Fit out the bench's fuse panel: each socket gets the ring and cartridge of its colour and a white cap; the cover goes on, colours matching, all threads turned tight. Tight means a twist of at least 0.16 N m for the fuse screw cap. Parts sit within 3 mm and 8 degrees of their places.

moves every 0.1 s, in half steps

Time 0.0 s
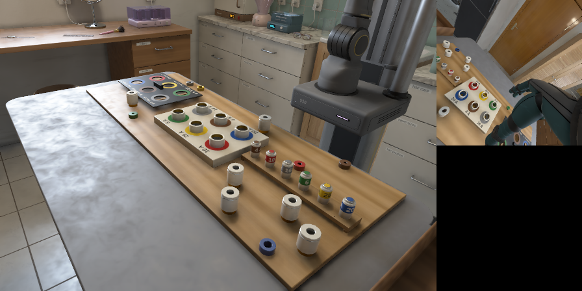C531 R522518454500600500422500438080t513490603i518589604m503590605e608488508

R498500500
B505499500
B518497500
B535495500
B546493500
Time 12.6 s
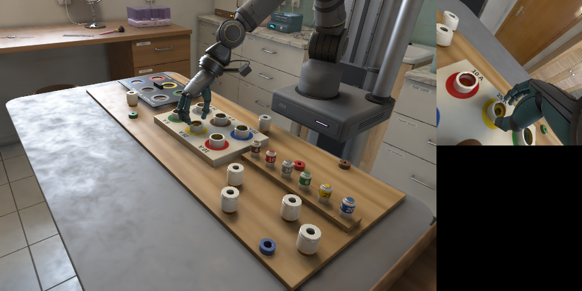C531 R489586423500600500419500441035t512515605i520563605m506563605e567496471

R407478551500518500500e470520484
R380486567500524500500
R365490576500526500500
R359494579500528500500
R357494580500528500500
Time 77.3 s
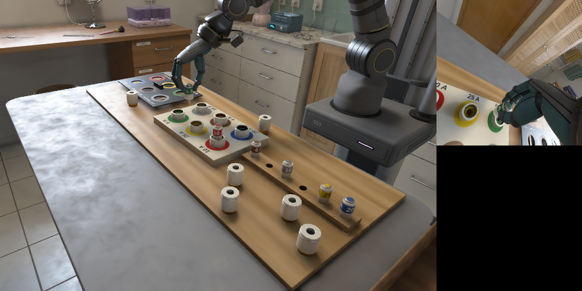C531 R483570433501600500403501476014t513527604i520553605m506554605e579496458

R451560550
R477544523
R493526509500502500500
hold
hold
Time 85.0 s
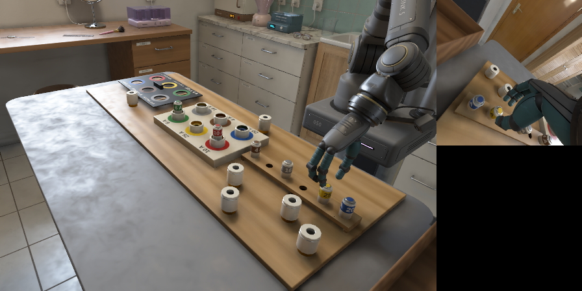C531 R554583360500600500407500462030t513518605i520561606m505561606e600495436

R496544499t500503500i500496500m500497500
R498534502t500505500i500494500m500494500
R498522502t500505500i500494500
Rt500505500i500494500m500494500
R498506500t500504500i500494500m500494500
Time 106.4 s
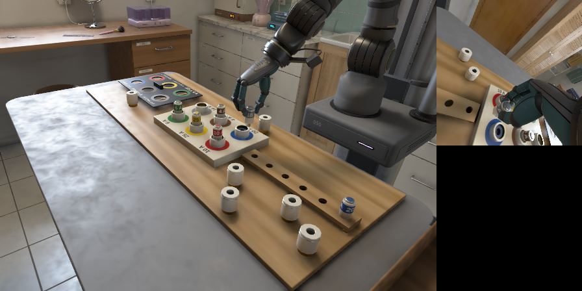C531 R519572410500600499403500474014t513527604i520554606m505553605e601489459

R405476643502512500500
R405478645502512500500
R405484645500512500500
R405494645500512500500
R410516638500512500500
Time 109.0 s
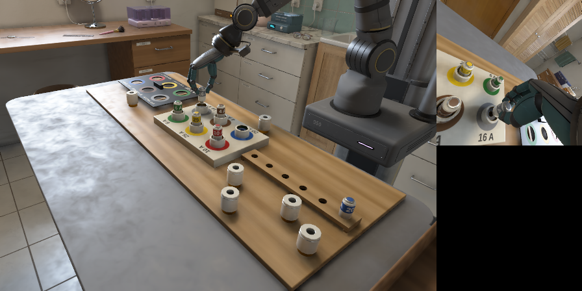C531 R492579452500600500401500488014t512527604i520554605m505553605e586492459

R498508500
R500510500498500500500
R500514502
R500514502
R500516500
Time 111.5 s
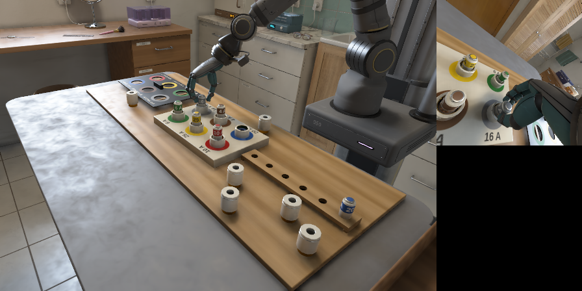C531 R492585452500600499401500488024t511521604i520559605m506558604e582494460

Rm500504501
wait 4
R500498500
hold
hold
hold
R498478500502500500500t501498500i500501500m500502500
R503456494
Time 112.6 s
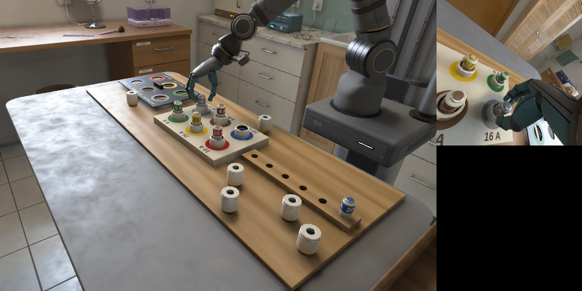C531 R492584452500600499401500488030t512518604i520561605m506561605e583493460

R520434466502496500500
R545428433502490500500
R571442398500486498500
R589462374500484500500
R598482361500482498500
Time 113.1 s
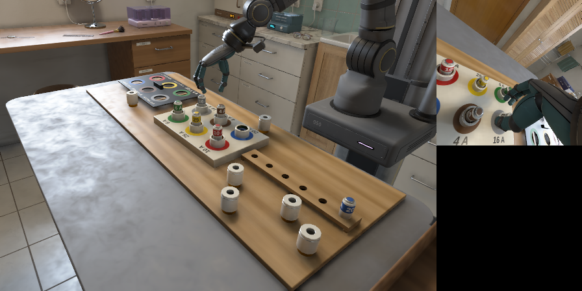C531 R501573439500600500402500482033t513516604i520562605m506563605e594490459

R601490354500482500500
R604494352500482500500
R604494352500482500500
R604494352500482500500
R604494352500482498500
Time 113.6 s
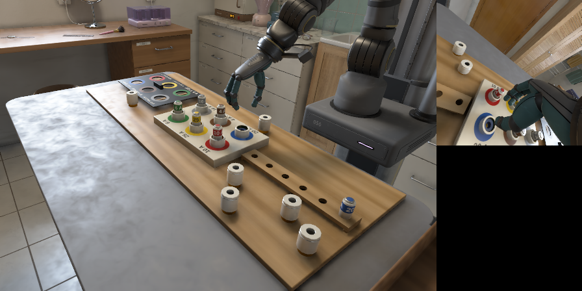C531 R518572414500600500404500472033t513516604i520562605m506563605e602488461

R604494352498482498500
R604494352498482500500
R604494352498480500500
R604496350500480500500
R604496352500480500500
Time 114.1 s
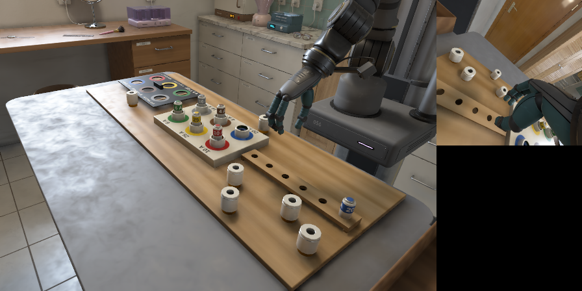C531 R540570383500600500409500459033t513516604i520562605m506563605e602489454

R604500352500482498500
R601510356498482500500
R594526367498484498500
R571542398498486500500
R547550435498490500500
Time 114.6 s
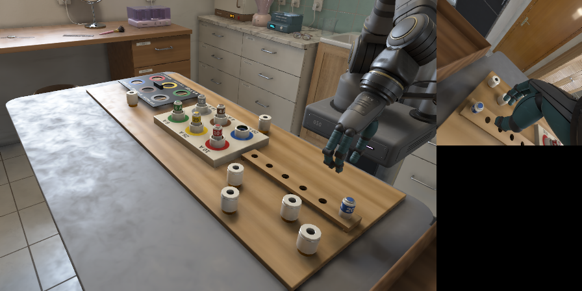C531 R559573356500600501414500449033t513516604i520562605m506563605e601494440

R522542469
R510524487498496500500
R501510496
hold
hold
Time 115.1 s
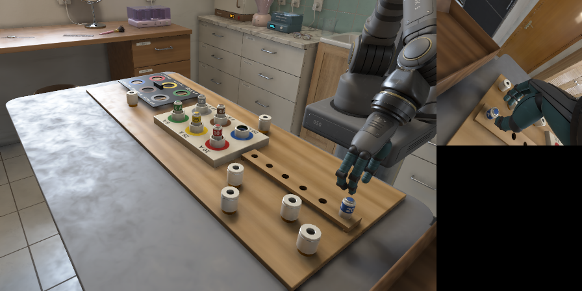C531 R562578351500600500416500446033t513516604i520562605m506563605e600496436

hold
hold
hold
hold
R498498504
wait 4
R496510499t500503500i500498500m500498500
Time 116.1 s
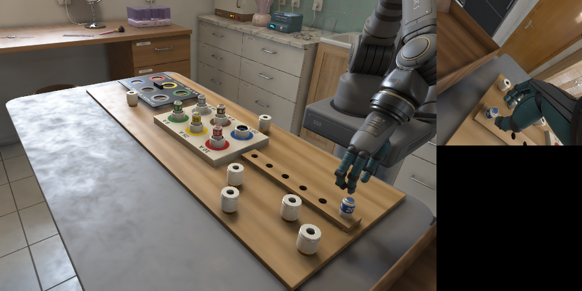C531 R561578352500600500416500446033t513516604i520562605m506563605e600495436

R496520499t500509499i499495499m500495499
R494536497t500504500i500498500m500498500
R494544497t500499500i500501500
R494546497
R496544499t500501500i500498500m500497500
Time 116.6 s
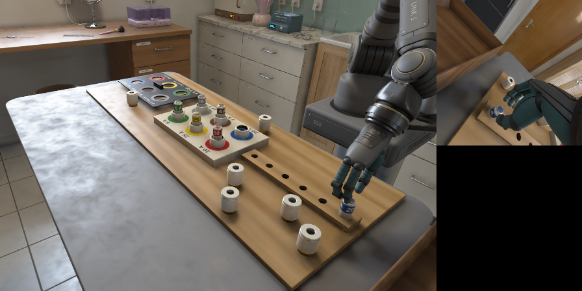C531 R561584351500600500416500446028t513519604i520560605m506560605e600497433

R498534500t500503500i500495500m500495500
R498524502m500495500
Rt500503500i500495500m500495500
R498506502t500503500i500495500m500495500
Rt500503500i500495500m500495500
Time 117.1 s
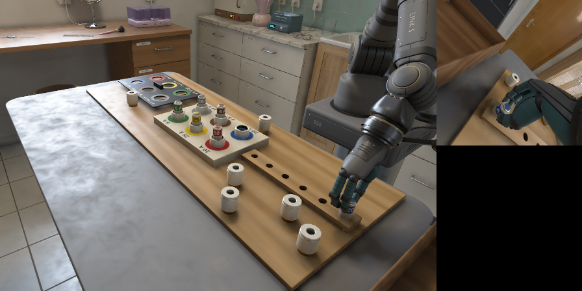C531 R561589351500600500416500446018t513523604i520554605m506553605e600499430

Rt500498500i500500499m500494500
Rt500504499i499498499m500498499
Rt501512497i499494498m499496497
Rt501516496i499493498m499496497
Rt501514496
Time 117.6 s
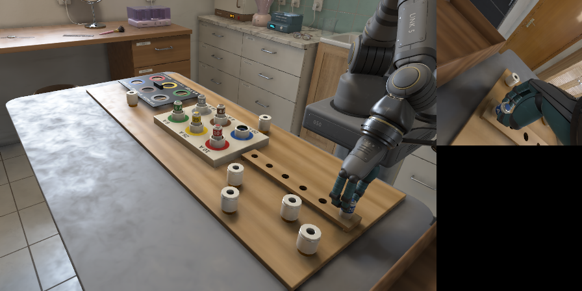C531 R561589351500600500416500446015t513524604i520553605m505551605e600499430

R498496502i499492498m500495498
R498478502
R493460509
R475444539
R452442577
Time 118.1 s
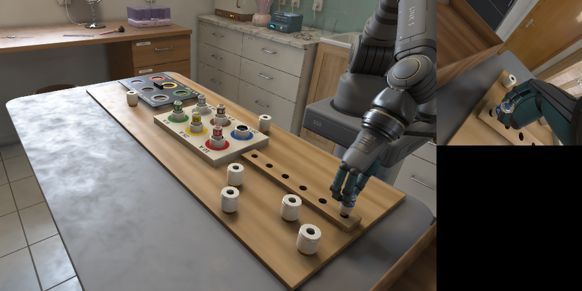C531 R560586352500600500416500446014t513524604i521553605m505551605e600497433

R429452612
R415464632
R409476644t502515496i498491497m500494498
R407482645t502517495i498490497m500493497
R407484647t502519494i498489496m500492497
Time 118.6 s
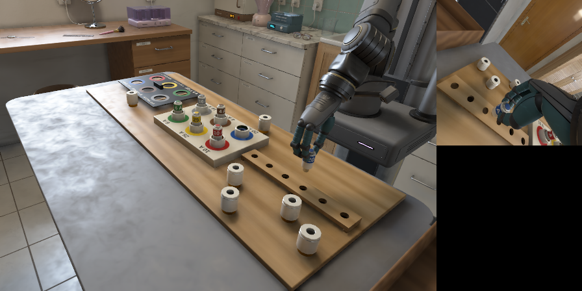C531 R545578376500600499416500446014t513525604i520553605m505551605e600490450

R407484647
R407482647
R407484647502500500500
R409486644
R414494636
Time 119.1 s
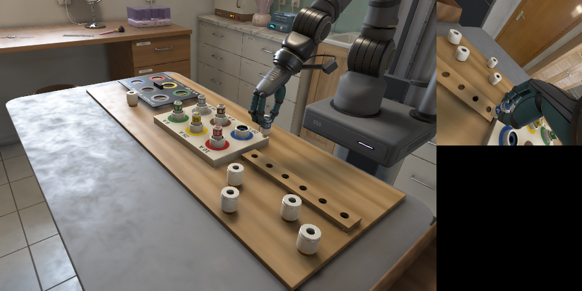C531 R528575404501600500415500447014t513525604i521552605m506551605e602488460

R430510606
R450524574
R473526541
Rt503516495i498490497m499494497
R495508507t503513496i498492497m499495498
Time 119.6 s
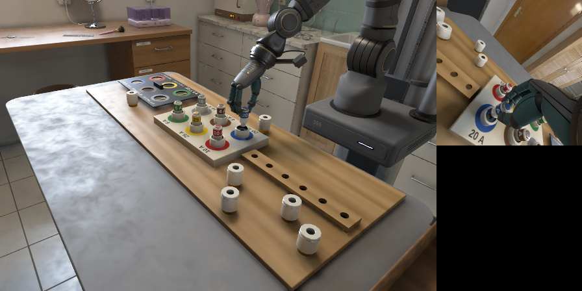C531 R518578419500600500416500446014t513525604i521552605m506551605e599489461

hold
Ri498491497
hold
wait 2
R500500498
R501500496
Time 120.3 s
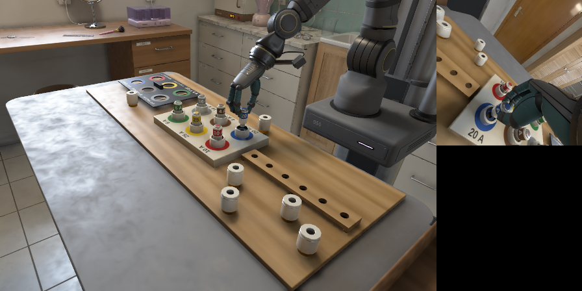C531 R518579419500600500416500446014t514524604i520553605m505550605e599489461

hold
hold
hold
hold
R498502502498500500500t501514496i498490497
R498504504
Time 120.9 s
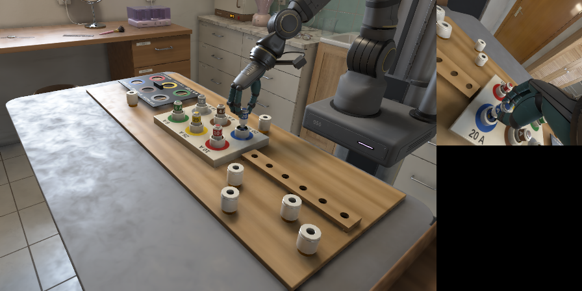C531 R518579419500600500416500446014t514524604i520553605m505550605e599489460

R498506504496500498500
R499510504
R500512502
R500514502
R498514500
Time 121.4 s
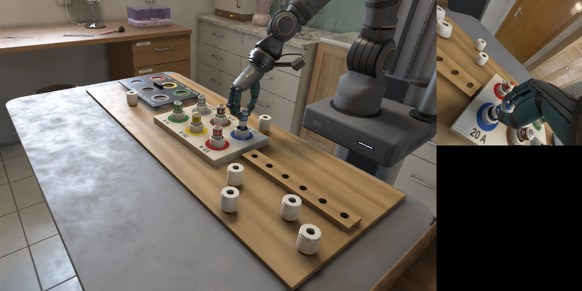C531 R518580419501600499416500446014t513524604i520553605m505550605e598489460

R498514500
R498514500
R500514500
R500516500
R500518500t502517495i498489496m500494498
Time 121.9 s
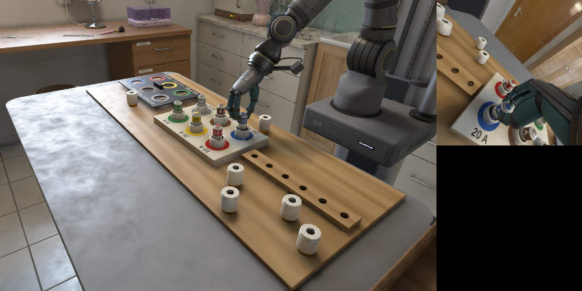C531 R518582419501600498416500446014t513524604i520553605m505550605e597489459

R500522500t502519493i498487495m500493497
R500522500t502521492m500492497
R500522500m500493497
R502526498
R502524498
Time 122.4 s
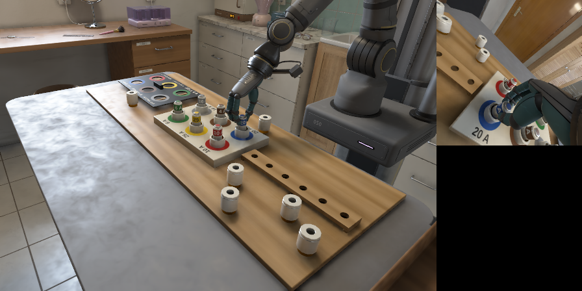C531 R518584419500600498416499446013t512525604i520552605m505550605e595490458

hold
R502516498
Ri498489497m499491496
hold
hold
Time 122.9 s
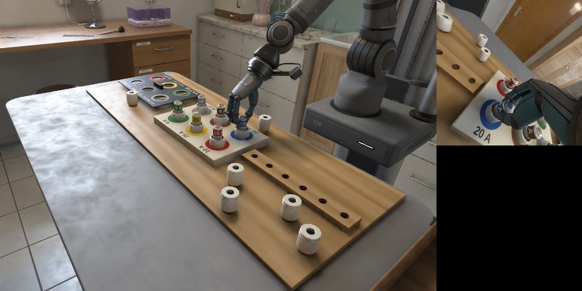C531 R518586419501600498416499446013t511526603i520553605m505550605e595490458

hold
R501504496t502510497i499493498m500495498
R501500496t500499500i500499500m501500500
R501498496i500501500m500501500
Rt500499500i500502500m500502500
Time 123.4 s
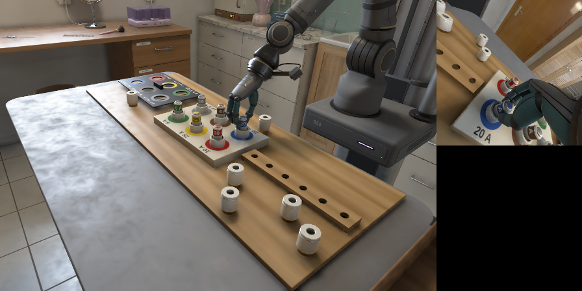C531 R518586419501600498416500446015t511524603i520554606m505550605e595490458

Rt500499500i500502500m500503500
R500498500t500498500i500503500m500503500
Rt501493500i500505499m500509500
Rt501494501i500505500
Rt501497501i500503500
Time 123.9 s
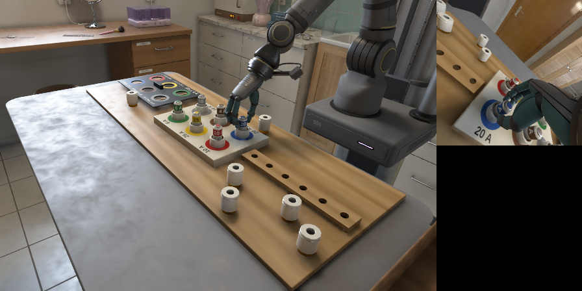C531 R518585419501600498416500446027t512519604i520559605m505558605e595490458

Rt501499501m501502501
hold
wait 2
R500482500502500502500t500495500i500505500m500505500
R499464494504500502500t500493500i500508500m500508500
R497446473
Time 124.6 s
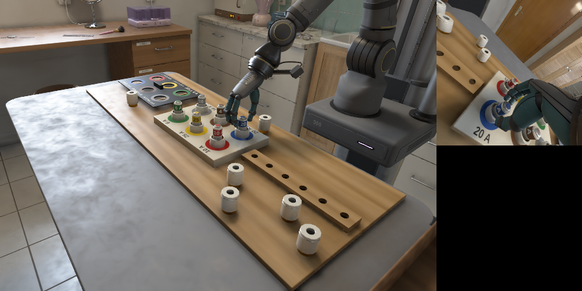C531 R518584419501600499416500446037t512515605i520564606m506564606e597489459

R493442445
R488458408
R483476377500500500500
R482496355
R481504346500498500500
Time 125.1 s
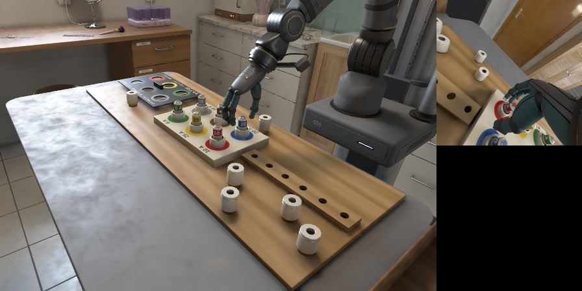C531 R517576405500600500416500446044t512511605i520568606m506568606e595490453

R483508349
R484510359
R488518390
R492524422
R495522459
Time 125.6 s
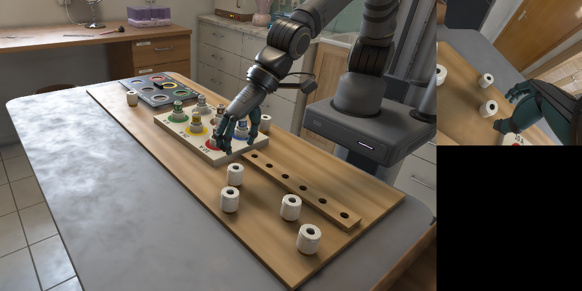C531 R513579377500600501416501445044t512511605i520568606m506568606e589498437

hold
R499506494
hold
R500500500
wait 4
R498498504
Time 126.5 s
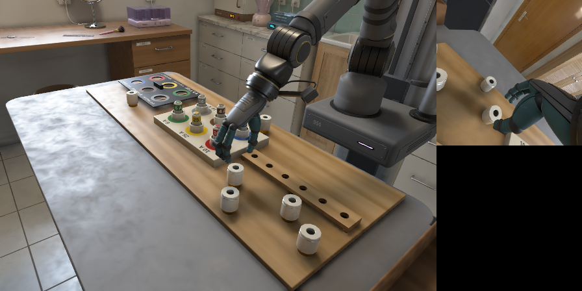C531 R513581375500600500416500445044t512511605i520568606m506568606e588499435

hold
hold
hold
hold
R498510500t500501500i500498500m500498500
R498520500
